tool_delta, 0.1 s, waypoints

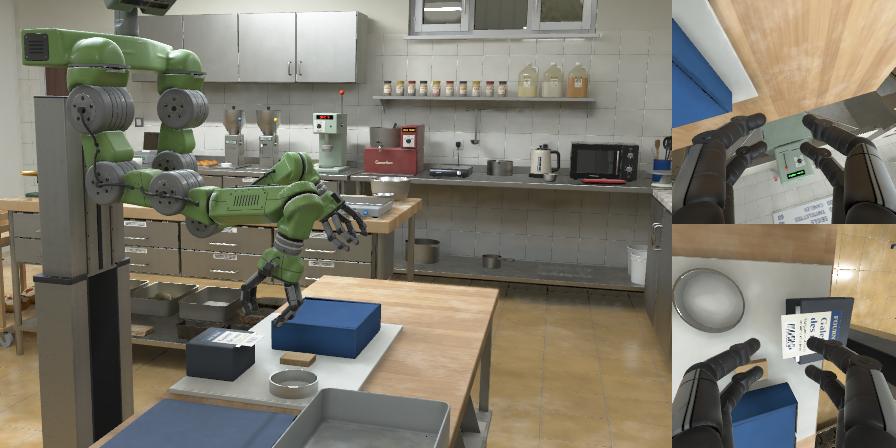R -142 444 1525, -30 95 10, -91 -31 27, 51, tips 19 -34 146, 18 33 146, -18 33 146, -18 -33 146. L 55 368 1994, 64 77 -9, 43 -26 87, 40, tips 18 28 147, 18 -28 146, -18 -28 146, -18 28 146. Base. Camera 591, 0 16 99, 100 -1 0

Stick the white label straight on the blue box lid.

R505500499498500500501t500499500i500500500m500500500r500500500 L501501500501500500499t500500500i500499500m500500500r500500500 B500501500
